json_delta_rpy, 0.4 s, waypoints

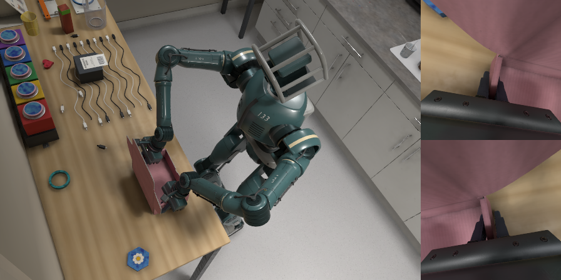R 536 -93 24, 46 -1 -89, 3 -100 3, 18. L 527 132 25, 47 1 -88, 4 -100 0, 9. Base. Camera 801 602 1415, -36 -42 -83, -89 43 17

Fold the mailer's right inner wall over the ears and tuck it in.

{"right": {"position": {"x": 4.5, "y": 0.8, "z": -15.6}, "rotation": {"roll": -5.0, "pitch": -2.1, "yaw": -0.1}, "grip": 0.21}, "left": {"position": {"x": 1.8, "y": 0.7, "z": -5.9}, "rotation": {"roll": 0.4, "pitch": -2.3, "yaw": -0.1}, "grip": 0.00}, "base": {"forward": 0.1, "left": 0.0, "turn_left": 0.0}}
